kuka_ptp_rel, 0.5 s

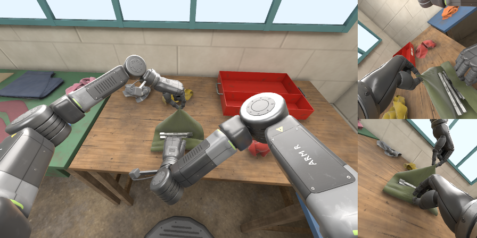R joints 84 -4 -125 111 -164 105 -49, 407 59 845, 50 -1 -87, 87 -2 50, 3, tips 15 38 124, 21 56 126, 4 56 125, -13 57 121, -27 59 109. L joints 73 30 -66 77 108 -64 -51, 531 38 957, 1 -25 -97, -6 97 -25, 0, tips 13 -42 123, 16 -57 124, 7 -45 63, -10 -43 56, -22 -41 51. Torso joints 290. Base. Head 4 46. Camera 94 7 1378, 66 5 -75, 7 -100 0

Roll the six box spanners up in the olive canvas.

R: PTP_REL {A1 1.47, A2 -4.49, A3 -8.72, A4 -0.30, A5 0.78, A6 0.59, A7 9.19}
L: PTP_REL {A1 0.14, A2 -0.04, A3 0.00, A4 0.02, A5 -0.01, A6 -0.05, A7 0.13}
SET_torso({t1 -0.9})
